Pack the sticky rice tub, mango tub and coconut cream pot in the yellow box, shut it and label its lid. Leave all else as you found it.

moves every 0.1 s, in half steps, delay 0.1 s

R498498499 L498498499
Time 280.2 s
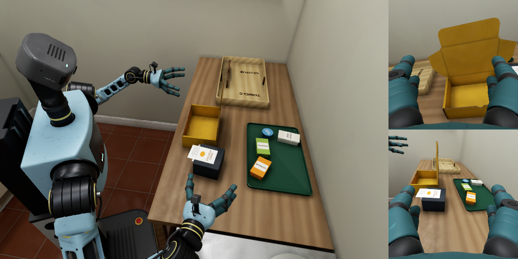C544 R514650343536512592593488465112t519434631i519566631m481566631r481434631e434690284 L483646481599507487486520403112t519566631i519434631m481434631r481566631e363681479

R498494499 L498494499
R498482499e500482500 L498482499e500482500
R498464499e497464501 L498464499e499464497
R498448499e500448500 L496446499e500448500
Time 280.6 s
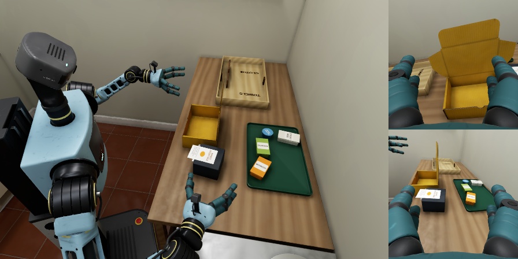C544 R514648343536512592593488465112t519434631i519566631m481566631r481434631e434689284 L483645481599507487486520403112t519566631i519434631m481434631r481566631e363680480

R496436499e505444497 L496434499e503444505
R496436499e506444496 L496436499e504444506
R498440499e505446497 L498442499e503446503
R498446499e502448501 L498446499e500448500
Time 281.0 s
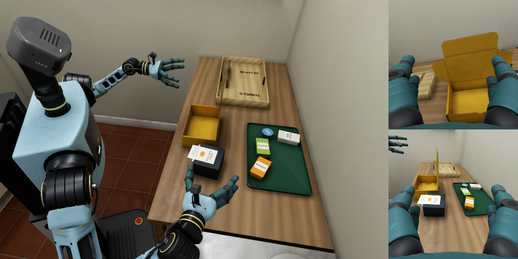C544 R514638343536512592593488465112t519434631i519566631m481566631r481434631e435680284 L483634481599507487486520403112t519566631i519434631m481434631r481566631e363671480

R498448499e499448502 L498448499e500448500
R498454499e495450503 L498452499e499450497
R498466499e492458506 L498466499e494456492
Re492474504
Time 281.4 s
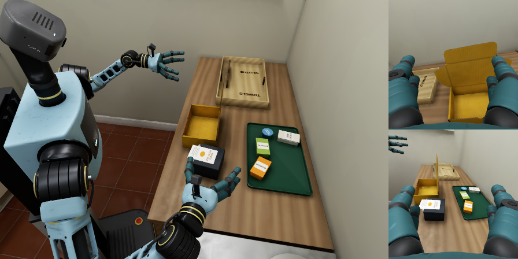C544 R514629343536512592593488465112t519434631i519566631m481566631r481434631e435671284 L483626481599507487486520403112t519566631i519434631m481434631r481566631e363662480

hold
hold
hold
hold
R497492497503500503500
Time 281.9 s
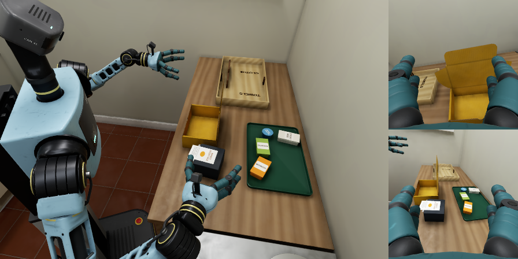C544 R514628343536512592593488465112t519434631i519566631m481566631r481434631e434668284 L483625481599507487486520403112t519566631i519434631m481434631r481566631e363658479

R495482496510502507500
R494470494520502515500e496500499
R492456493532502525500e493498496
R489444488543502535500e492498493
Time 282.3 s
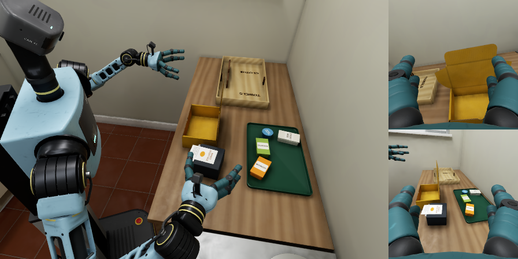C544 R513625342537508593593496464112t519434631i519566631m481566631r481434631e434668284 L483624481599507487486520403112t519566631i519434631m481434631r481566631e363658479

R487428481555500545500e491498495
R485414474565498552500e489498494
R484402465577492562500e487496494
R481394454587486570500e485498493
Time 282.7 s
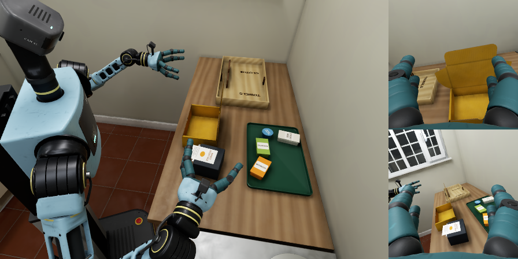C544 R512612339537487592589533468112t519434631i519566631m481566631r481434631e432667283 L483624481599507487486520403112t519566631i519434631m481434631r481566631e363658479

R479386441595476577500e485498495
R477382428603466583500e483496495
R477380413612454588500e483496495
R478382398619442593500
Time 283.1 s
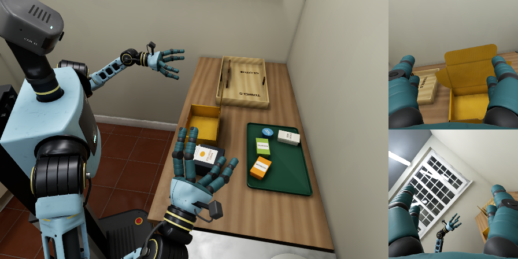C544 R509592329538456581563577512112t519434631i519566631m481566631r481434631e430666281 L483624481599507487486520403112t519566631i519434631m481434631r481566631e363658479

R478388386624428592500
R481400376629416590500
R485412371634404587500
R490428369640392582500
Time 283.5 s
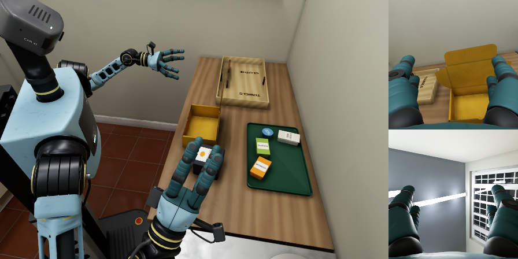C544 R506573309543428554499560580112t519434631i519566631m481566631r481434631e427665279 L483624481599507487486520403112t519566631i519434631m481434631r481566631e363659479

R495444370641384577500
R502464375644378569500
R507480385646374561500
R516498396649374558500
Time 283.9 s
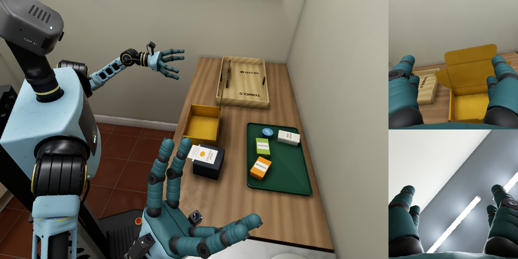C544 R506563286554418521432473568112t519434631i519566631m481566631r481434631e422662276 L483624481599507487486520403112t519566631i519434631m481434631r481566631e363659479

R524516411652376555500e487492496
R534534427656380556500e487488489
R546554441661388560500e487480483
R555576461660398570500e486468472
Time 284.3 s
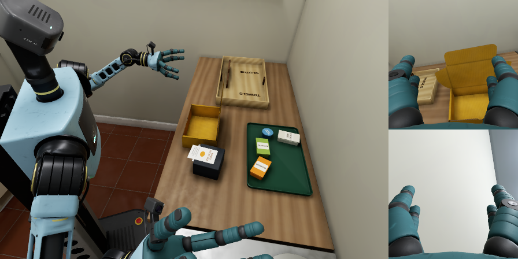C544 R511566271575433498438431463112t519434631i519566631m481566631r481434631e419660275 L483624481599507487486520403112t519566631i519434631m481434631r481566631e363658479

R558596483650412582500e488458467 L498498499
R551608506626430593500e494448460
R535608522593446597500e499438456
R516600530558456594500e504432455
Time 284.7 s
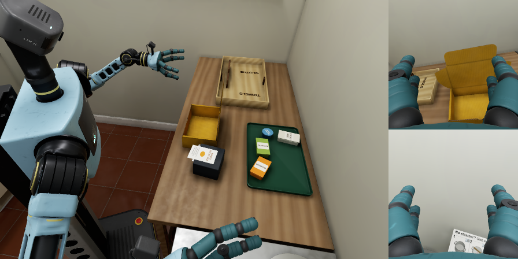C544 R521584268598479504499478402112t519434631i519566631m481566631r481434631e417653269 L483624481599507487486520403112t519566631i519434631m481434631r481566631e363658479

R497584530527462586500e509432459
R483566528505464575500e512436464
R475550526491464562500e516440469
R472536521485464548500e519446474
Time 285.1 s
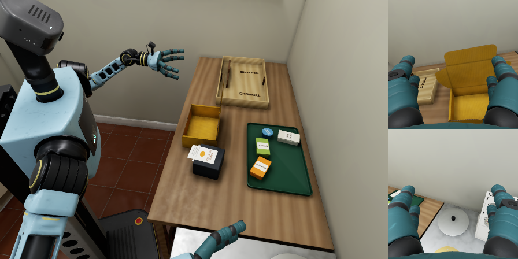C544 R521599273593525526526502403112t519434631i519566631m481566631r481434631e417642262 L483624481599507487486520403112t519566631i519434631m481434631r481566631e363658479

R471522518482468536500e517456480
R475514513485472527500e515466486
R480508510488480517500e511474491
R487504506493486510500
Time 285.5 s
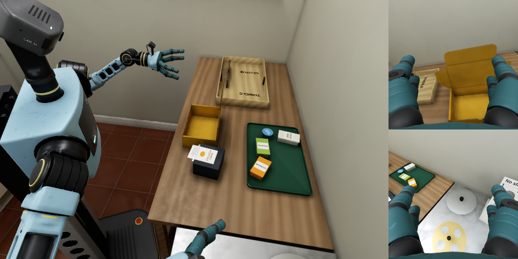C544 R517604276580547538543501410112t519434631i519566631m481566631r481434631e420634259 L483624481599507487486520403112t519566631i519434631m481434631r481566631e363659479

hold
R496500501499498502500
hold
hold
hold
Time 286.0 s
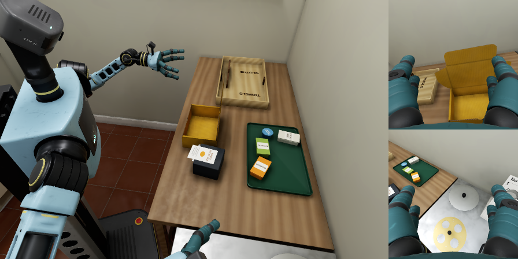C544 R515605277576550541547500412112t519434631i519566631m481566631r481434631e421633258 L483624481599507487486520403112t519566631i519434631m481434631r481566631e363658479

hold
hold
R497498501
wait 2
R497498501 B500501502
B501503509
B503507522
B504513537
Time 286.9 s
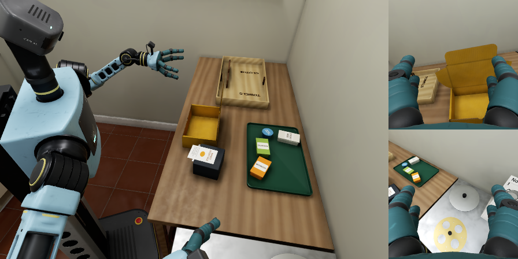C544 R516605278576550542548500412112t519434631i519566631m481566631r481434631e422633259 L482624482599507488487520403112t519566631i519434631m481434631r481566631e362658480

B505517549
B506521559
B506523567
B506525572
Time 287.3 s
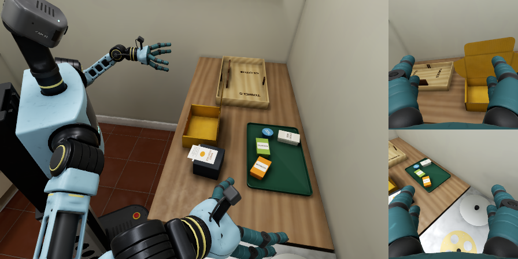C544 R528604304569550552560500420112t519434631i519566631m481566631r481434631e438633272 L466624501600507502501520402112t519566631i519434631m481434631r481566631e347658482

B507525574
B507525572
B506524568
B506521561
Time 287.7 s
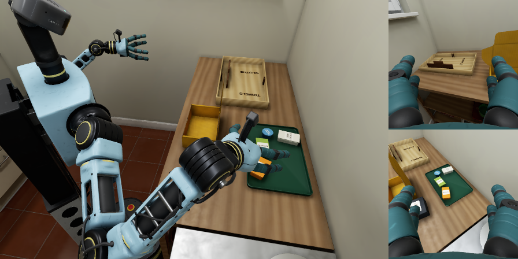C544 R539605348556550566576500435112t519434631i519566631m481566631r481434631e458633296 L435624526597507524522520405112t519566631i519434631m481434631r481566631e323658481

B505518552
B504514541
B503509528
B502504514
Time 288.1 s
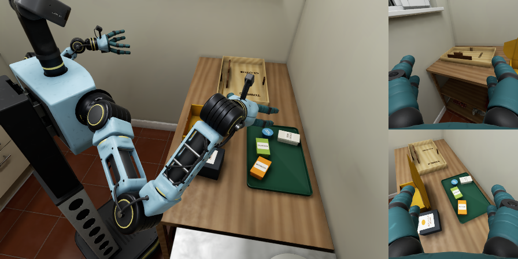C544 R540604381545550574585500448112t519434631i519566631m481566631r481434631e469633316 L409624540592507539537520409112t519566631i519434631m481434631r481566631e306658477

B503499511
B507494522
B512490537
B515489544
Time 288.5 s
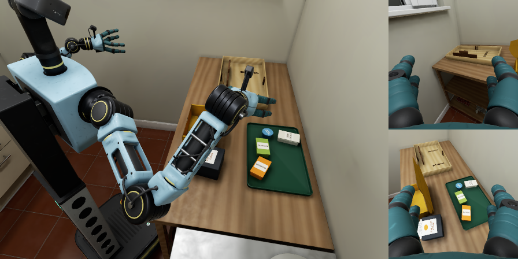C544 R543604392540550577589500454112t519434631i519566631m481566631r481434631e479633325 L400624542589507546544520412112t519566631i519434631m481434631r481566631e303658472

B513490538
B507494522
hold
B500501501
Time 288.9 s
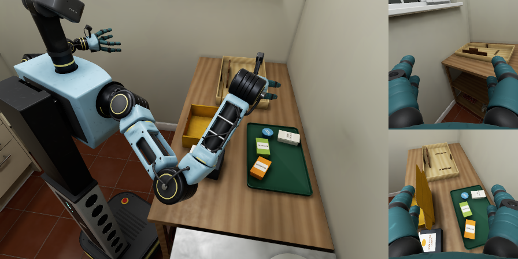C544 R550605409532551580593500462112t519434631i519566631m481566631r481434631e489633334 L395625545584508554551520417112t519566631i519434631m481434631r481566631e302658466

B501500502
B501499504
B502498506
B503498508
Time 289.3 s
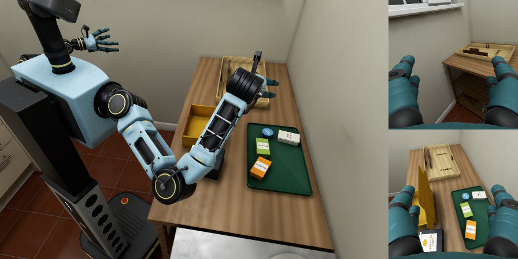C544 R549604410532550580593500463112t519434631i519566631m481566631r481434631e490633335 L392624545584507554552520417112t519566631i519434631m481434631r481566631e302658466

B503497509
B503497510
B504497512
B504497513
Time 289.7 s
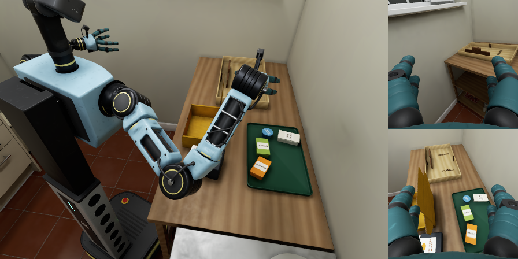C544 R551604414530550581594500465112t519434631i519566631m481566631r481434631e493633338 L391624545582507556554520418112t519566631i519434631m481434631r481566631e302658464

B504497514
B505496515
B505496515
B505496516
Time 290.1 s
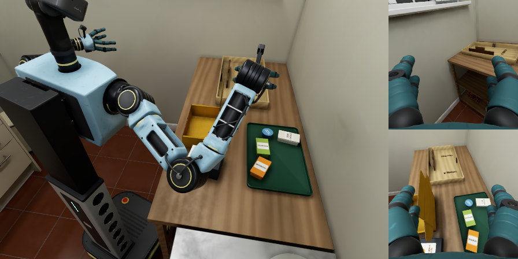C544 R552604422527550582595500469112t519434631i519566631m481566631r481434631e498633343 L387624546580507560558520421112t519566631i519434631m481434631r481566631e302658461

B505496517
B506495517
B506495517
B506496518
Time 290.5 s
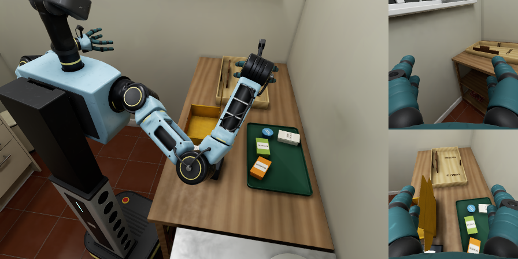C544 R554604431522550584597500474112t519434631i519566631m481566631r481434631e503633349 L383624546577507564561520424112t519566631i519434631m481434631r481566631e302658458

B506496518
B505495517
B505495517
B505496517
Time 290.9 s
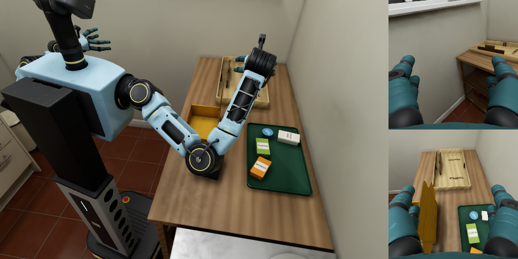C544 R555604441518550585598500479112t519434631i519566631m481566631r481434631e509633356 L378624547573507568565520427112t519566631i519434631m481434631r481566631e302658454

B506496516
B505496516
B505496515
B505496514
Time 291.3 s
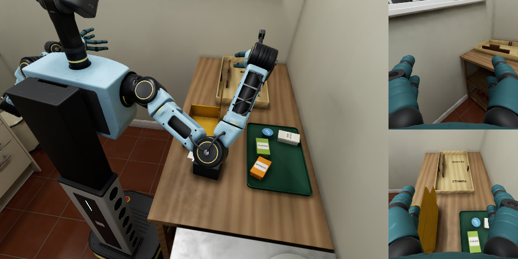C544 R556604450514550585599500484112t519434631i519566631m481566631r481434631e514633363 L374624547570507571569520430112t519566631i519434631m481434631r481566631e303658450

B504497513
B503497512
B503497511
B504497510
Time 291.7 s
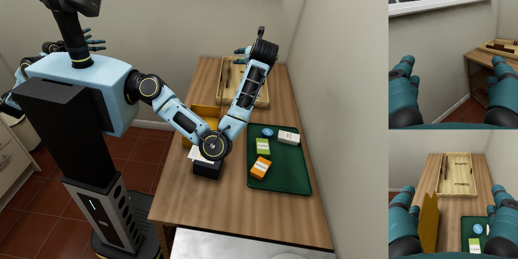C544 R556605457510550586599500488112t519434631i519566631m481566631r481434631e518633369 L370624547567507574572520433112t519566631i519434631m481434631r481566631e303658447

B503498508
B502498507
B502499505
B501499504
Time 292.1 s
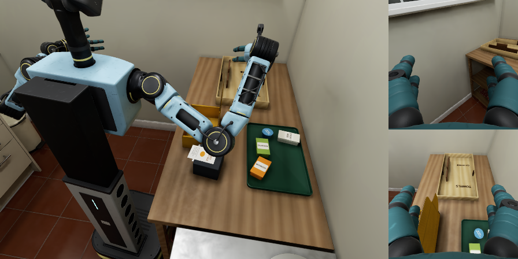C544 R556605462508550586600500491112t519434631i519566631m481566631r481434631e520633373 L368624547565507576573520435112t519566631i519434631m481434631r481566631e303658446

hold
hold
hold
hold
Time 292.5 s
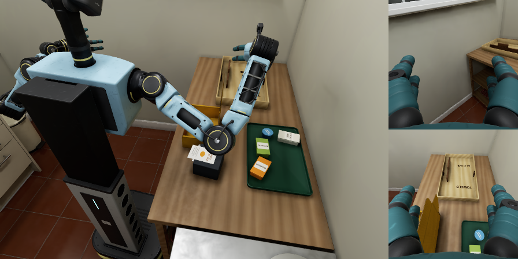C544 R556604463507550586600500492112t519434631i519566631m481566631r481434631e521633374 L367624547564507576574520436112t519566631i519434631m481434631r481566631e303658445

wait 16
E498500
E483500
E456501
E422501
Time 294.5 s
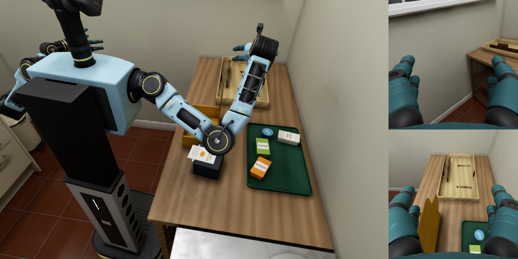C544 R556604463507550586600500492112t519434631i519566631m481566631r481434631e521633374 L367624547564507576574520436112t519566631i519434631m481434631r481566631e303658445

E391502
E368502
E355502
E353502
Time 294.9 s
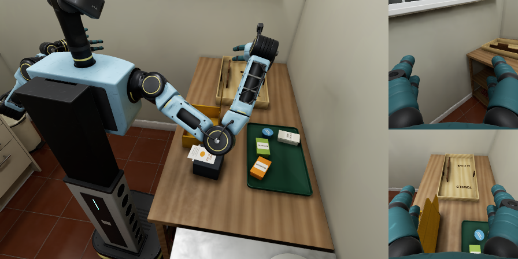C544 R556604463507550586600500492112t519434631i519566631m481566631r481434631e521633374 L367624547564507576574520436112t519566631i519434631m481434631r481566631e303658445

E363502
E383502
E413502
E448501
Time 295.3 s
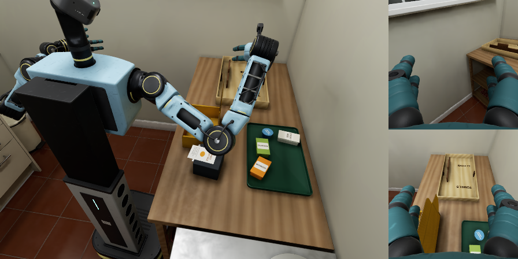C544 R556604463507550586600500492112t519434631i519566631m481566631r481434631e521633374 L367624547564507576574520436112t519566631i519434631m481434631r481566631e303658445

hold
hold
hold
hold
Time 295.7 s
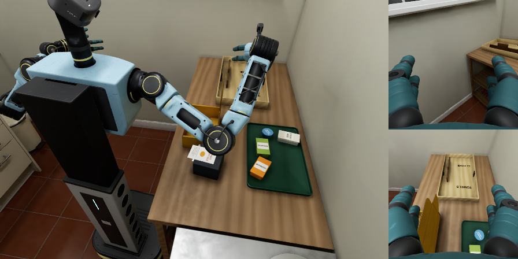C544 R556604463507550586600500492112t519434631i519566631m481566631r481434631e521633374 L367624547564507576574520436112t519566631i519434631m481434631r481566631e303658445

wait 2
R508506499500506504500t500506500i500494500m500494500r500506500e501506506
R520514498497512508500t500512500i500488500m500488500r500512500e503512510
R542530498495526514500t500512500i500489500m500488500r500512500
R562544498494538520500t500511500i500489500m500489500r500511500
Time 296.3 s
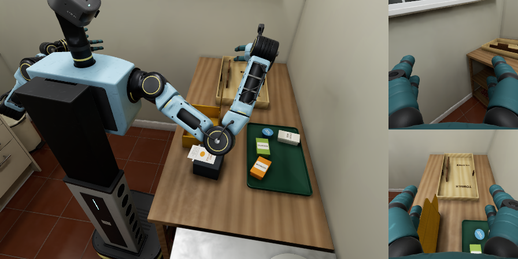C544 R558606463510551585599503487099t519443631i519558632m481558632r481442632e521634375 L367624547564507576574520436112t519566631i519434631m481434631r481566631e303658445

R583558494493552525500t500511500i500489500m500489500r500511500e498504500
R596568489495562530500t500502500i500496500m500496500r500504500e500508504
R604572484497570532500t500513500i500479500m500479500r500521500e498510502
R605574478503576530500t500503500i500496500m500496500r500504500e496506498
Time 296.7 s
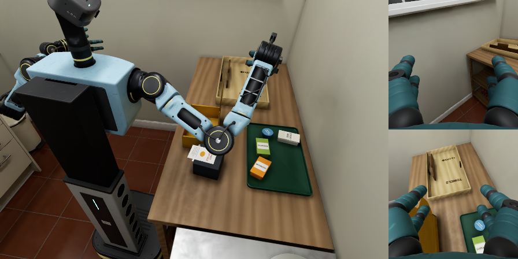C544 R571615463523556580592515463079t519453631i519548632m481548632r481452632e521634375 L367624547564507576574520436112t519566631i519434631m481434631r481566631e303658445

R603570476509582529500i500498500m500498500r500502500
R597568473515584528500i500505499m500505499r500495499
R590566481522584526500
R583568490526582525500
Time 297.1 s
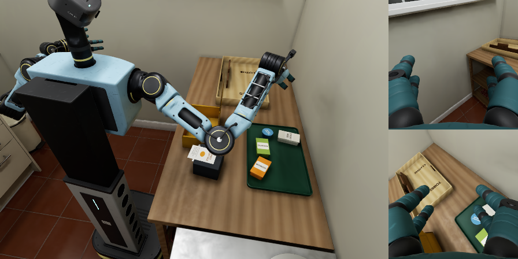C544 R589627459546560566561532428070t519456631i519543632m481542632r481458632e521635375 L367624547564507576574520436112t519566631i519434631m481434631r481566631e303659445

R575570509526580525500e515510530
R566576529524574524500
R554584547514564523500
R543596556504552524500
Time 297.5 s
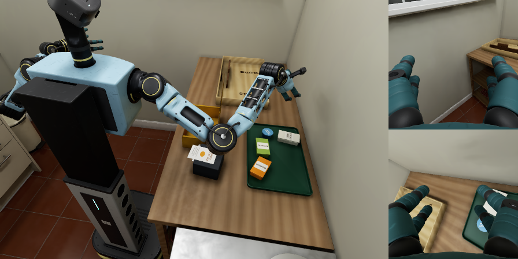C544 R604640459563561548517550415072t519456631i519544631m481544631r481456631e523636379 L367624547564507576574520436112t519566631i519434631m481434631r481566631e303658445

R536606548488540523500e545464571
R529614531474530522500e541464574
R526616503462522520500e535462572
R525616474454516520500e528462565
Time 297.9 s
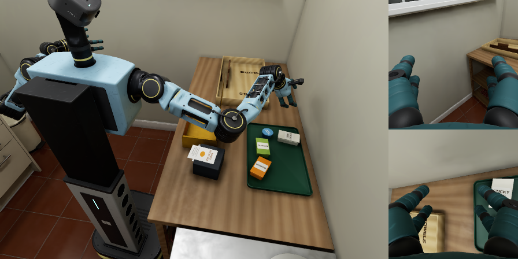C544 R611658468564571529487547413072t519456631i519544631m481544631r481456631e531631391 L367624547564507576574520436112t519566631i519434631m481434631r481566631e303658445

R525608446454514518500e521474556
R525600428454514516500e509500549
R522588422459512512500
R517576429465510511500
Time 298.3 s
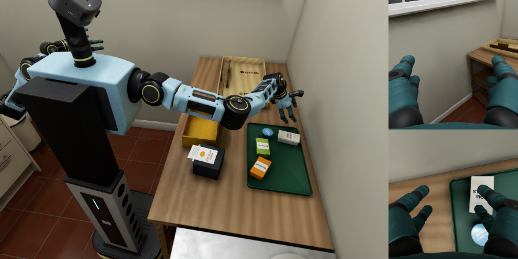C544 R615678461557582502475520405072t519456631i519544631m481544631r481456631e534626401 L367624547564507576574520436112t519566631i519434631m481434631r481566631e303659445

R509558447473508507500
R504540464481506506500
R500520478
hold
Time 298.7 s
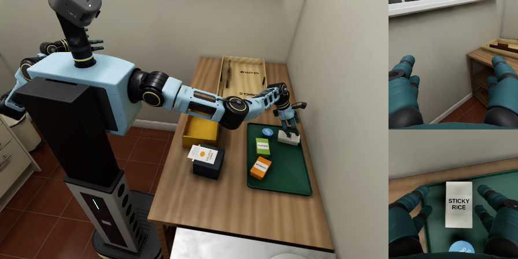C544 R618690450552584485469502405072t519456631i519544631m481544631r481456631e534632407 L368624547564507576574520436112t519566631i519434631m481434631r481566631e303659445

hold
hold
hold
R496504500
R494512497
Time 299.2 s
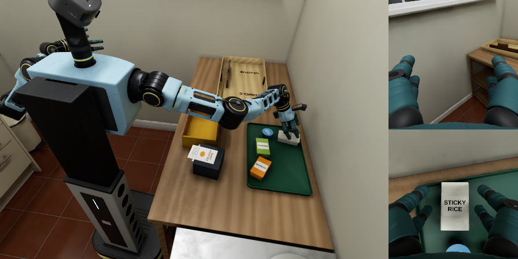C544 R618691449552584483468500405072t519456631i519544631m481544631r481456631e534633407 L367624547564507576574520436112t519566631i519434631m481434631r481566631e303659445

R492524495
R493532493
R494540495
R496542496t500504500i500495500m500495500r500505500
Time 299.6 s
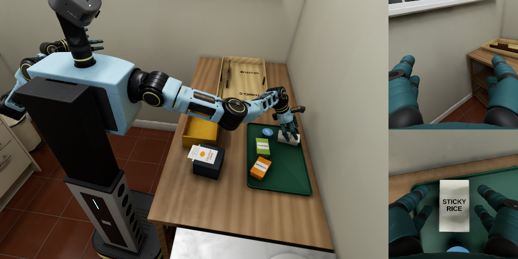C544 R617695448552584483468500405072t519456631i519544631m481544631r481456631e533635408 L367624547564507576574520436112t519566631i519434631m481434631r481566631e303659445

R496538498
R496528498t500504500i500495500m500495500r500505500
R496516500t500504500i500495500m500495500r500505500
Rt500504500i500495500m500495500r500505500
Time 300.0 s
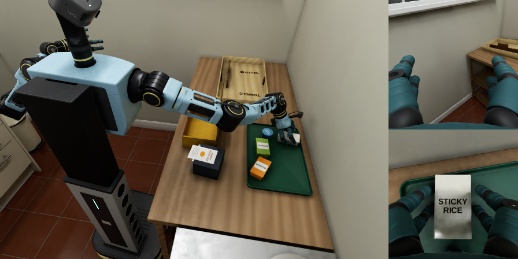C544 R617702448551584483468500405064t519460631i519540631m481540631r481460631e532638409 L367624547564507576574520436112t519566631i519434631m481434631r481566631e303659445

R498500498500502498500t500505500i500495500m500495500r500505500
R498498498t500505500i500495500m500495500r500505500
Rt500501500i500495500m500495500r500505500
Rt500499500i500500499m500495500r500505500
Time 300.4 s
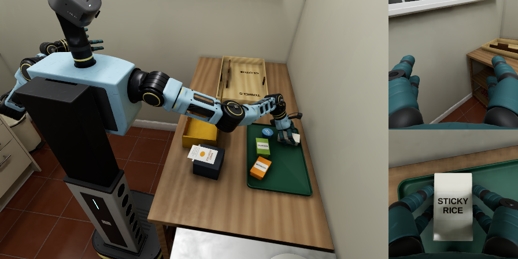C544 R617702448552584482468500405056t519464632i519536631m481535631r481465631e532638409 L367624547564507576574520436112t519566631i519434631m481434631r481566631e303659445

Rt500502500i500497500m500498500r500502500
Rt500507499i500492499m500493499r500507499
Rt500510498i500486498m500487497r500513497
Rt500510498i500485498m500485497r500515497
hold
Rt500508499r500513498
R498492500
R498486500
